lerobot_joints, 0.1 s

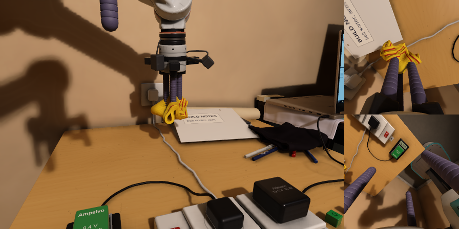R joints 139 5 62 91 115 89 -140, 505 99 281, 0 0 -100, 0 -100 0, 116. L joints 132 16 1 73 -3 -64 1, 721 405 123, 6 10 -99, -26 -96 -11, 22. Torso joints 550. Camera 556 -94 242, 30 92 -27, 95 -31 2
{"right_j1.pos": 139.3, "right_j2.pos": 4.8, "right_j3.pos": 61.9, "right_j4.pos": 90.8, "right_j5.pos": 114.8, "right_j6.pos": 89.1, "right_j7.pos": -140.4, "right_grip.pos": 100, "left_j1.pos": 131.9, "left_j2.pos": 15.9, "left_j3.pos": 0.5, "left_j4.pos": 73.2, "left_j5.pos": -2.6, "left_j6.pos": -63.9, "left_j7.pos": 1.4, "left_grip.pos": 19, "t1.pos": 549.8}

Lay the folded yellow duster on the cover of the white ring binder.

{"right_j1.pos": 139.3, "right_j2.pos": 4.8, "right_j3.pos": 61.9, "right_j4.pos": 90.8, "right_j5.pos": 114.8, "right_j6.pos": 89.1, "right_j7.pos": -140.4, "right_grip.pos": 100, "left_j1.pos": 127.5, "left_j2.pos": 16.1, "left_j3.pos": -0.1, "left_j4.pos": 65.2, "left_j5.pos": -5.1, "left_j6.pos": -63.4, "left_j7.pos": -2.2, "left_grip.pos": 11, "t1.pos": 549.8}
